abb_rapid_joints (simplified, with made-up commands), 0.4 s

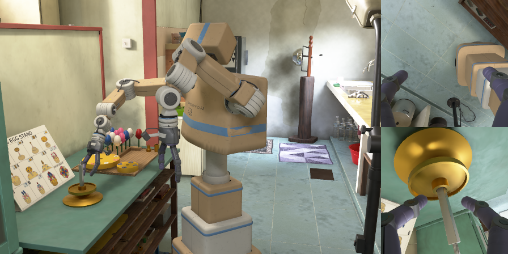R joints 89 38 -111 87 -31 -5 30, 545 -187 113, 44 41 -80, -38 89 25, 48, tips 0 -32 146, 0 32 147. L joints 132 -13 125 97 62 37 -80, 406 387 277, 0 0 -100, 0 -100 0, 107, tips 0 63 146, 0 -61 147. Torso joints 509. Base. Camera 870 1453 691, -44 -87 -23, -89 45 -1
T_ROB_R: MoveAbsJ [89.2,37.5,-110.8,87.0,-31.3,-4.6,29.6], v10, fine, tool0;
T_ROB_R: g_MoveTo 47.6;
T_ROB_R: Set_thumb [0.0,-32.4,145.8];
T_ROB_R: Set_index [0.0,31.8,146.7];
T_ROB_L: MoveAbsJ [131.9,-13.2,124.6,96.7,62.0,36.6,-80.3], v10, fine, tool0;
T_ROB_L: g_MoveTo 107.2;
T_ROB_L: Set_thumb [0.0,63.0,146.4];
T_ROB_L: Set_index [0.0,-60.8,146.9];
Set_torso [509.4];
Set_base [0.0,0.0,0.0];

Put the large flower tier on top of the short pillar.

T_ROB_R: MoveAbsJ [86.1,46.3,-103.5,102.3,-28.3,-11.0,53.4], v200, fine, tool0;
T_ROB_R: g_MoveTo 47.9;
T_ROB_R: Set_thumb [0.0,-32.3,145.8];
T_ROB_R: Set_index [0.0,32.2,146.8];
T_ROB_L: MoveAbsJ [131.9,-13.2,124.7,96.5,61.9,36.6,-80.2], v10, fine, tool0;
T_ROB_L: g_MoveTo 96.9;
T_ROB_L: Set_thumb [0.0,57.9,146.4];
T_ROB_L: Set_index [0.0,-54.6,146.9];
